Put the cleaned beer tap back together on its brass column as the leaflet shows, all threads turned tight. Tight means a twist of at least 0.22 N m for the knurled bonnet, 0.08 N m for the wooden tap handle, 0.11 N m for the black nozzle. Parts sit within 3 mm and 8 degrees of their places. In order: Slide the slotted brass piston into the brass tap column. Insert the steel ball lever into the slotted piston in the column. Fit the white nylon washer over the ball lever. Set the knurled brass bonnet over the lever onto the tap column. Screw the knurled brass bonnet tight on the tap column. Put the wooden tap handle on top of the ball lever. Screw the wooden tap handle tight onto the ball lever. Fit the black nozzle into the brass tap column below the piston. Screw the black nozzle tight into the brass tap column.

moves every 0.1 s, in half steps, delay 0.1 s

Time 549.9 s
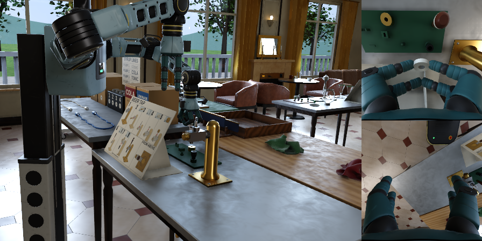C513 R493536512500600500497500600112t519434631i519566631m481566631r481434631e439504462 L513596636500600500552500415020t519518609i519481609m481494608r481506608e465515689

L511420389
L508424384
L506430382
L503438379
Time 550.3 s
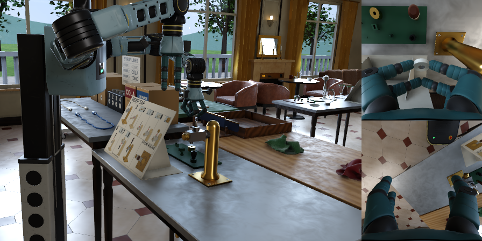C513 R493536512500600500497500600112t519434631i519566631m481566631r481434631e439504462 L515583618500600500552500415020t519518609i519481609m481494608r481506608e473510677

L496448377500502500500
L485462374e533480400
L477474376
L469490386
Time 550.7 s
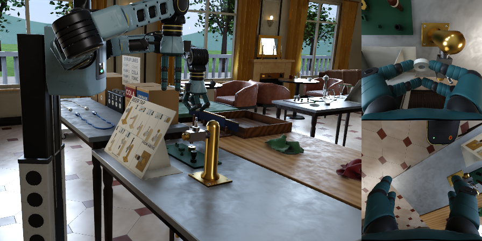C513 R493536512500600500497500600112t519434631i519566631m481566631r481434631e439505462 L514574594500600501551501414020t519518609i519481609m481494608r481506608e479507661

L467500401
L472506429
L481504453
L489502476
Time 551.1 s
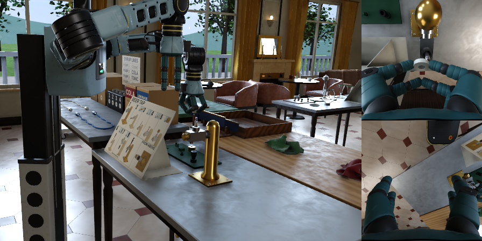C513 R493536512500600500497500600112t519434631i519566631m481566631r481434631e440505462 L511575581500600501551501414020t519518609i519481609m481494608r481506608e481508650

L494500491
hold
hold
hold
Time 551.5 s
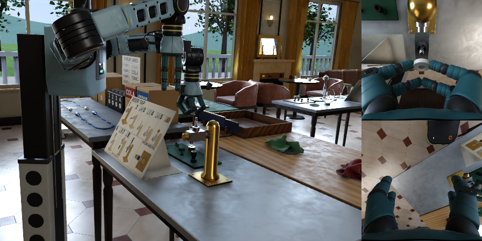C513 R493536512500600500497500600112t519434631i519566631m481566631r481434631e440505462 L510575579500600500551500414020t519518609i519481609m481494608r481506608e481508649

hold
hold
L497500505i500505497
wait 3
L499498502
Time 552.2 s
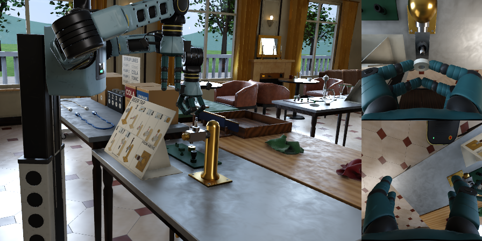C513 R493536512500600500497500600112t519434631i519566631m481566631r481434631e440505462 L510575579500600500551500414020t519518609i519481609m481494608r481506608e481508650

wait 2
L496498501492500510500
L496498501483500523500
L496498501478500533500
L496498501475500538500
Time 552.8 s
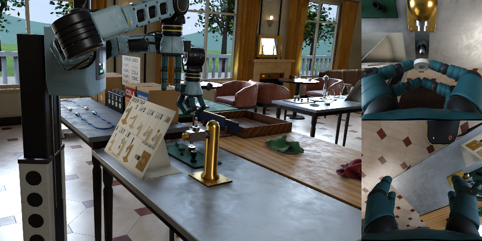C513 R493536512500600500497500600112t519434631i519566631m481566631r481434631e440505462 L509575579493600495551500414020t519518609i519481609m481494608r481506608e481511651

L498496501473500538500
L498496501474500536500
L496498501479500530500
L496498501485500523500
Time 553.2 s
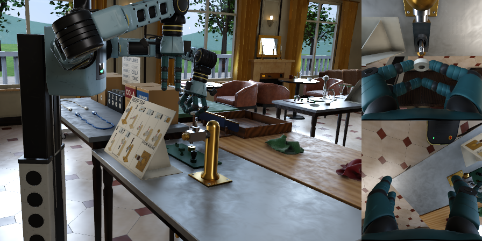C513 R493536512500600500497500600112t519434631i519566631m481566631r481434631e439505462 L509574578472594481551498414020t519518609i519481609m481494608r481506608e481517652

L496498501491500513500
hold
hold
hold
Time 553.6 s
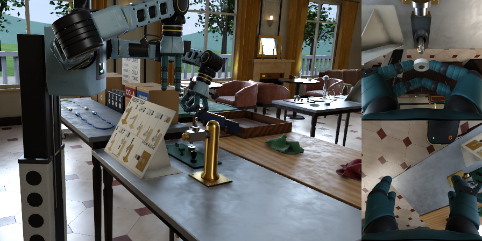C513 R493536512500600500497500600112t519434631i519566631m481566631r481434631e439505462 L509574578465591476551498414020t519518609i519481609m481494608r481506608e481518652

L504504507
L511508509
L513512511
L508512508
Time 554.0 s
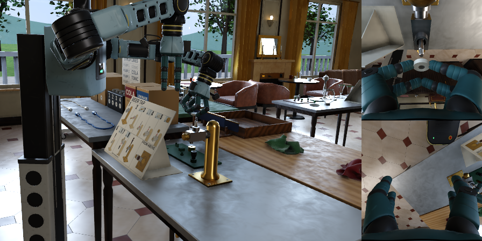C513 R493536512500600500497500600112t519434631i519566631m481566631r481434631e439505462 L510575579465591476551498414020t519518609i519481609m481494608r481506608e481519652

L504512507
L501512504
L499512502
L499512502
